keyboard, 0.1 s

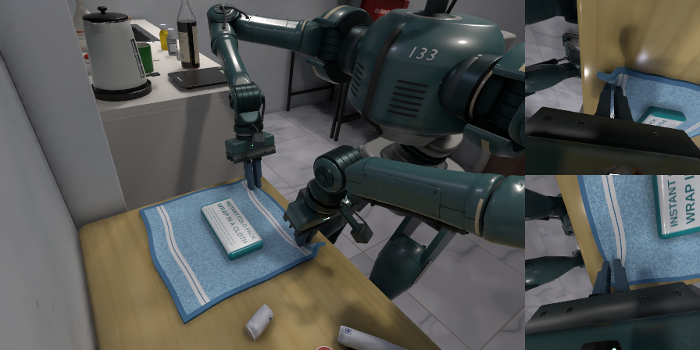R -4 458 616, 12 97 -22, -87 -1 -50, 9. L 100 458 436, -13 97 23, -87 0 -50, 8. Base. Camera 475, 2 57 82, 100 -4 0

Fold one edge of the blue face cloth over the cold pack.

R> a1 s1 x3 L> a1 s1 x3
